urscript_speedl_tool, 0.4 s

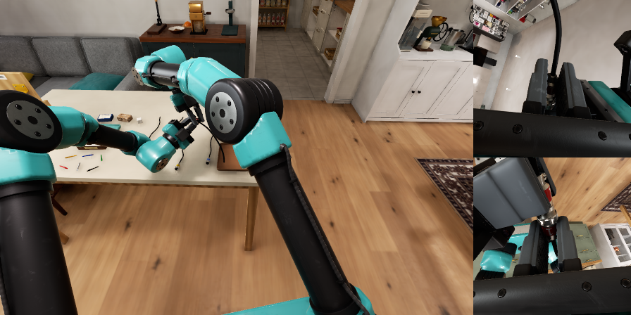R -132 423 597, 36 89 -28, 84 -18 51, 14. L -157 455 635, 62 -26 74, -53 -84 15, 14. Camera 703, 0 71 70, 100 0 0

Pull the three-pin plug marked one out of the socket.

speedl(in_tool([-0.049, -0.001, 0.000, 0.00, 0.00, 0.00]), a=5) # right
rq_move(254) # right
speedl(in_tool([0.000, 0.000, 0.000, 0.00, 0.00, 0.00]), a=5) # left
rq_move(254) # left
